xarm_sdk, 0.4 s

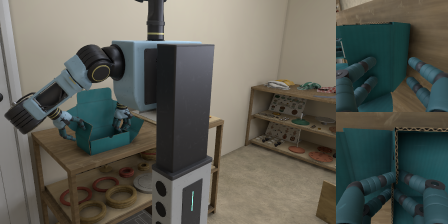R 463 -103 54, 7 1 -100, -2 100 1, 0, tips 17 1 122, 19 13 129, -19 6 131, -19 -6 130. L 463 150 105, -1 -63 -77, 1 77 -63, 50, tips 18 33 131, 19 -33 131, -19 -33 131, -19 33 131. Base. Camera -687 622 565, 70 -65 -28, -68 -74 2
right.set_servo_cartesian([463.3, -102.8, 53.5, 179.5, 4.0, -178.9])
right.set_gripper_position(0)
right.move_thumb(17.5, 0.8, 122.4)
right.move_index(18.6, 13.0, 128.7)
right.move_middle(-18.6, 6.4, 130.5)
right.move_ring(-18.6, -5.8, 130.4)
left.set_servo_cartesian([463.5, 150.2, 105.4, -140.8, 0.1, 179.4])
left.set_gripper_position(378)
left.move_thumb(18.4, 33.2, 131.1)
left.move_index(18.6, -32.6, 130.9)
left.move_middle(-18.6, -32.7, 130.9)
left.move_ring(-18.6, 33.1, 130.7)
base.move(0.0, 0.0, 0.0)

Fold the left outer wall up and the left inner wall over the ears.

right.set_servo_cartesian([463.4, -102.9, 52.5, 179.7, 3.9, -178.8])
right.move_thumb(17.7, 20.5, 104.8)
right.move_index(19.6, -18.0, 109.8)
right.move_middle(-17.6, -30.5, 102.5)
right.move_ring(-17.6, 30.2, 102.4)
left.set_servo_cartesian([463.6, 110.8, 91.6, -158.5, 0.3, 179.3])
left.set_gripper_position(382)
left.move_thumb(18.4, 33.3, 131.2)
left.move_index(18.6, -33.0, 131.0)
left.move_middle(-18.6, -32.9, 131.4)
left.move_ring(-18.6, 32.9, 130.7)
base.move(-0.1, 0.1, 0.0)
